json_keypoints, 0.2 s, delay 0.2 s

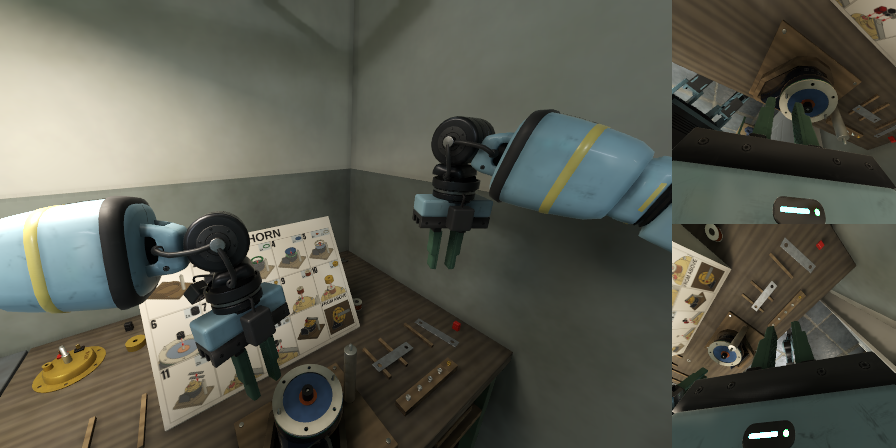R 609 -194 252, 1 0 -100, 0 -100 0, 22. L 462 103 145, -16 -21 -97, 79 -61 0, 25. Base. Camera 219 0 467, 94 0 -34, 0 -100 0
{"right": {"points": [607.9, -194.2, 372.0, 609.2, -172.8, 252.1, 609.0, -214.4, 251.9]}, "left": {"points": [480.2, 128.1, 261.2, 479.2, 89.7, 145.3, 443.9, 117.1, 145.2]}, "base": [0.0, 0.0, 0.000]}

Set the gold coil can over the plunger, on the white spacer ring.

{"right": {"points": [607.9, -194.1, 371.9, 609.2, -172.7, 251.9, 609.0, -214.4, 251.8]}, "left": {"points": [472.8, 223.1, 274.6, 451.5, 197.7, 157.2, 445.4, 241.9, 157.2]}, "base": [0.0, -0.1, 0.000]}
